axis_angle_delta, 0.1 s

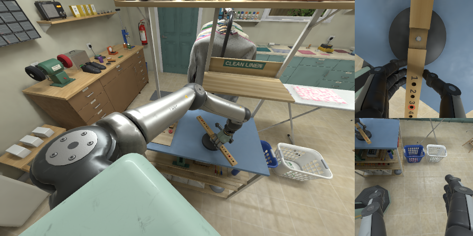R 308 -574 1181, 63 27 -73, 49 -86 11, 126, tips 0 -75 145, 23 74 147, 0 74 147, -23 74 147. L 624 127 915, 1 9 -100, 91 -42 -3, 28, tips 0 26 144, 23 -20 146, 0 -20 146, -23 -21 146. Base. Head 42 46. Camera 114 51 1614, 52 47 -72, 67 -74 0

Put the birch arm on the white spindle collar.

right position: 0.0 0.0 0.0; rotation: -0.69 -0.72 0.02 0.1
left position: 0.0 0.0 0.0; rotation: 0.93 -0.37 0.03 0.2; gripper: 2.9; thumb: 0.0 0.1 0.0; index: 0.0 -0.1 0.0; middle: 0.0 -0.1 0.0; ring: 0.0 -0.1 0.0
base: 0.0 0.0 0.0
head: -0.1 0.0
